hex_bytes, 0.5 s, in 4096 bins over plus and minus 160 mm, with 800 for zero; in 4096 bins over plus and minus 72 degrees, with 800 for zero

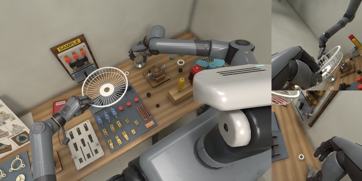R -49 762 648, 1 100 -1, -92 1 40, 53, tips 17 12 123, 27 82 125, 6 81 124, -13 40 66. L -278 699 339, 43 73 53, -47 69 -56, 0, tips 17 -42 123, 24 -54 124, 6 -51 124, -14 -43 57. Base. Camera 928, -8 87 50, 100 9 0

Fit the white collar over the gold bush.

901BB9BB67FC7FC7DC73A800800800800800800800800800800800800800800800800800800FE7800800800800800800800800800800800800800800800
